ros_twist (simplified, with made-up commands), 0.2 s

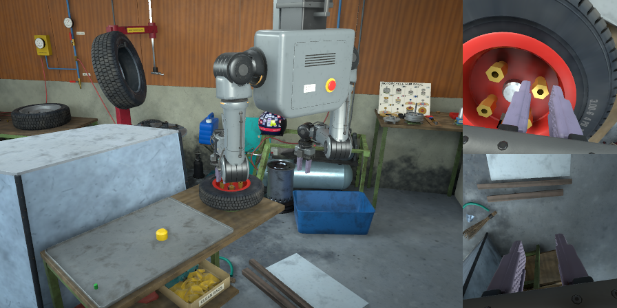R 299 -341 112, 1 0 -100, -98 -18 -1, 40. L 375 97 135, 0 0 -100, 89 46 0, 26. Base. Camera -940 876 837, 79 -50 -35, -54 -84 -1

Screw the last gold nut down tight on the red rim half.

right_twist: {linear: {x: 0.000, y: 0.000, z: 0.000}, angular: {x: 0.00, y: 0.00, z: 0.00}}
right_gripper: {position: 0.040}
left_twist: {linear: {x: 0.000, y: 0.000, z: 0.000}, angular: {x: -0.01, y: 0.00, z: 2.08}}
left_gripper: {position: 0.026}
cmd_vel: {linear: {x: 0.000, y: 0.000}, angular: {z: 0.00}}
